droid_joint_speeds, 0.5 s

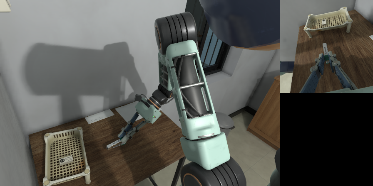R joints 6 39 -26 117 59 74 19, 413 5 75, 1 73 -68, 100 -2 0, 16. Torso joints 248. Camera -59 298 678, 67 -50 -56, -55 -83 8

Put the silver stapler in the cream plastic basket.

[-0.06, -0.08, 0.00, 0.02, 0.00, 0.00, 0.09, 0.93, 0.000]
